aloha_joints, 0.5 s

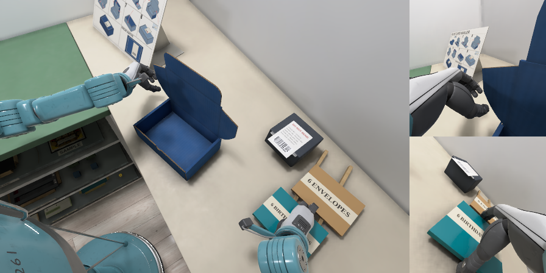R joints 44 62 -54 103 26 -55 61, 545 -370 23, 11 -4 -99, 98 -18 12, 96, tips 15 -15 120, 21 112 120, 4 112 121. L joints 42 22 -42 103 -11 -89 111, 614 192 104, 57 -23 -79, -47 -88 -9, 29, tips 15 -25 125, 21 -69 125, 4 -69 125. Torso joints 285. Base. Camera 315 -255 644, 40 31 -86, 64 -76 2
[0.734, 0.386, -0.731, 1.789, -0.185, -1.551, 1.932, 0.30, 0.015, -0.025, 0.125, 0.021, -0.069, 0.125, 0.004, -0.069, 0.125, 0.762, 1.075, -0.949, 1.793, 0.449, -0.956, 1.056, 1.00, 0.015, -0.015, 0.120, 0.021, 0.112, 0.120, 0.004, 0.112, 0.121, 0.285, 0.000, 0.000, 0.000]

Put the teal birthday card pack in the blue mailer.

[0.733, 0.387, -0.731, 1.789, -0.185, -1.550, 1.932, 0.31, 0.015, -0.024, 0.124, 0.021, -0.069, 0.125, 0.004, -0.068, 0.125, 0.773, 1.061, -0.945, 1.964, 0.374, -1.101, 1.186, 1.00, 0.015, -0.013, 0.121, 0.021, 0.106, 0.122, 0.004, 0.111, 0.122, 0.286, 0.000, 0.000, 0.000]
